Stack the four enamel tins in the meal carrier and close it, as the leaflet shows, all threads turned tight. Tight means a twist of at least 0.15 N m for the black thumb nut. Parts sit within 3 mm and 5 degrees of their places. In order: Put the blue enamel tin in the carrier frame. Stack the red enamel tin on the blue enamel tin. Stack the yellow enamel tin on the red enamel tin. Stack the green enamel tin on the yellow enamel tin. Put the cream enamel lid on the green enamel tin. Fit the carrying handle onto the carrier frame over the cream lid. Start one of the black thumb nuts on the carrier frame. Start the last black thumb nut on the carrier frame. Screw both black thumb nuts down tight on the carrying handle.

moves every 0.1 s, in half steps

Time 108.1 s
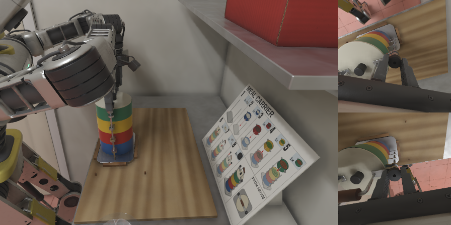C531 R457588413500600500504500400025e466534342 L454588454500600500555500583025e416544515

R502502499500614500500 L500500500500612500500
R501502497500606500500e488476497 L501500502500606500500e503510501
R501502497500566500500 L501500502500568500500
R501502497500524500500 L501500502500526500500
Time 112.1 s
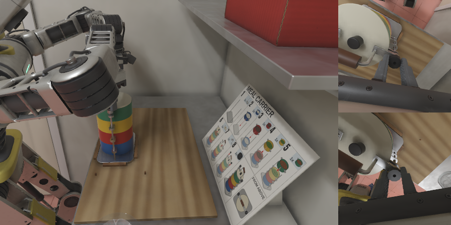C531 R457589413500600500576500436026e468538342 L454588454500600501476499597024e416541515

R500500500500606500500 L500500500500606500500e504514503
R502500499500612500500 L500500500500614500500
R502500499500612500500e490476498 L500500500500614500500
R502500499500614500500 L500500500500614500500
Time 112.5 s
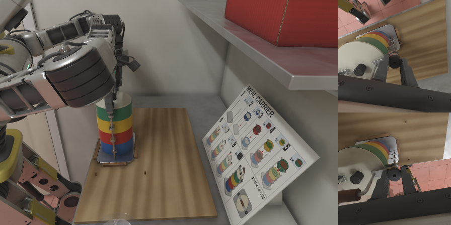C531 R457589413500600500505500400026e466534342 L454588454500600500555500583024e417545515

R502500499500614500500 L501500502500614500500
R501500497500614500500 L501500502500614500500e501510502
R501500497500614500500e486474498 L501500502500612500500
R501500497500600500510 L501500502501596502510
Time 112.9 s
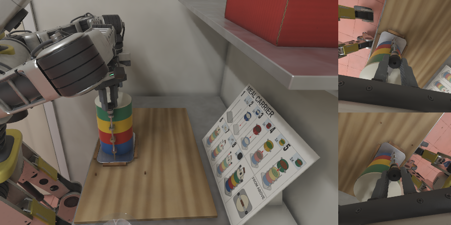C531 R457589413500600500430500429026e464529342 L454588454500600500599500516024e417547515

R501500497500522500508 L501500502500520500500
R501500497500436500500 L502500499500438500500
R500500500500394500500 L500500500500396500500
R500500500500386500500 L500500500500386500500
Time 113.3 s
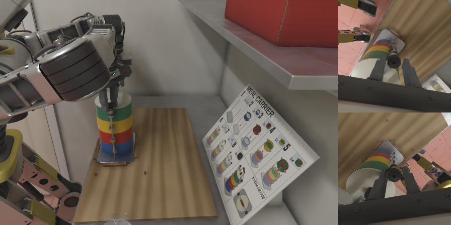C531 R457589413500600500466500406034e465531341 L454588454500600500583500556034e417547515

R500500500500386500500e507518501 L500500500500386500500e494480501
R500502500500394500500 L500500500500394500500
R500500500500434500500 L500498500500432500500
R500500500500476500500 L500500500
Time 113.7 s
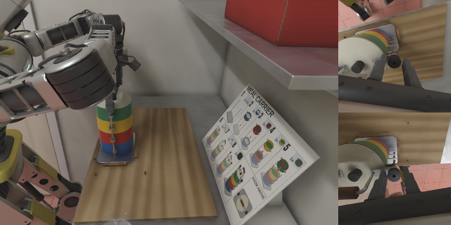C531 R457589413500600500526500403034e466535342 L454588454500600500535500594034e416544515

hold
hold
R500500500500454500500 L500500500500454500500
R500500500500408500500 L500500500500408500500
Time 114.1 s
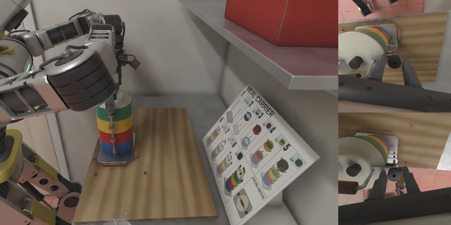C531 R457589413500600500548500412034e466536342 L454588454500600501513500599034e416544515

R500500500500388500500e507516501 L500500500499388498500e493478499
R500500500500402500466 L500500500499402498466
R500500500500480500500 L500498500500480500500
R502502499500564500500 L500500500500564500500
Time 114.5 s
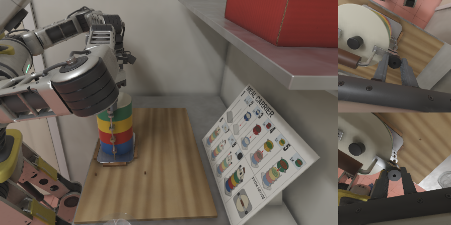C531 R457588413500600500581500442026e468538342 L454588454500600500469500595025e415541515

R500502500500606500500 L500500500500604500500
R502502499500614500500e490476498 L500500500501612502500e504514500
R502502499500614500500 L500500500501614502500
R502502499500614500500 L500500500500614500500
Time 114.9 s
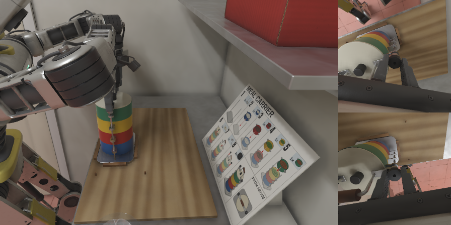C531 R457589413500600500505500400026e466534342 L454589454500600500555500583025e417545515

R502502499500614500500 L500500500500614500500
R502502499500614500500 L500500500500614500500e503512501
R501502497500614500500 L501500502500614500500
R501502497500598500510e488476497 L501500502500598500510
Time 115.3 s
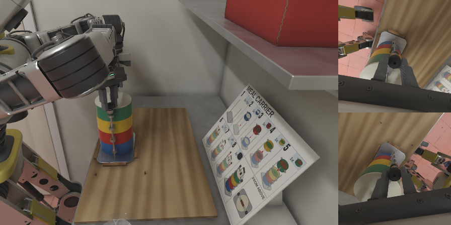C531 R457589413500600500430500429026e464530342 L454589454500600500599500516025e418548515

R501502497499522498508 L501500502500520500508
R501502497499438498500 L500500500500436500500
R502500499500396500500 L502500499500396500500e496482500
R500500500500386500500 L502500499500388500500
